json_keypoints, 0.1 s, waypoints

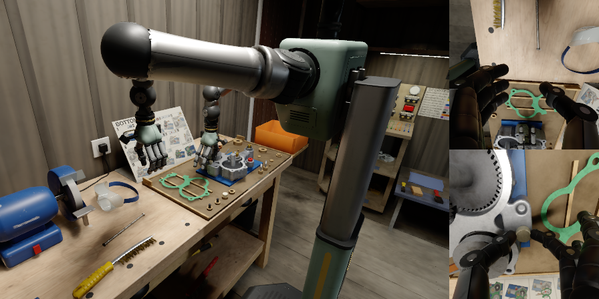R 483 12 106, 0 1 -100, -1 100 1, 17, tips 0 -19 145, 23 78 145, 0 15 147, -23 78 145. L 451 371 232, -1 0 -100, 100 -1 -1, 42, tips 0 31 144, 23 -30 146, 0 -29 146, -23 -29 146. Base. Camera -198 833 632, 54 -74 -40, -80 -60 4
{"right": {"points": [483.9, 11.5, 226.1, 483.4, -6.4, 106.0, 483.2, 30.6, 106.2], "thumb": [0.0, -19.2, 144.6], "index": [23.0, 78.1, 145.1], "middle": [0.0, 15.5, 146.8], "ring": [-23.0, 78.0, 145.1]}, "left": {"points": [451.8, 371.4, 351.8, 482.1, 371.0, 231.6, 420.1, 371.3, 231.9], "thumb": [0.0, 30.8, 144.5], "index": [23.0, -29.6, 146.3], "middle": [0.0, -29.0, 146.3], "ring": [-23.0, -29.3, 146.5]}, "base": [0.0, 0.0, 0.000]}

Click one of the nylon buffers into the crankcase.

{"right": {"points": [483.3, 11.9, 226.7, 483.4, -7.5, 106.7, 483.0, 31.4, 106.7], "thumb": [0.0, -21.2, 144.8], "index": [23.0, 78.4, 145.0], "middle": [0.0, 16.0, 145.9], "ring": [-23.0, 78.5, 145.2]}, "left": {"points": [452.5, 371.1, 351.9, 482.2, 370.7, 231.5, 420.1, 370.7, 232.2], "thumb": [0.0, 31.5, 144.4], "index": [23.0, -29.4, 146.2], "middle": [0.0, -28.7, 146.2], "ring": [-23.0, -29.1, 146.5]}, "base": [-0.2, 0.4, 0.000]}
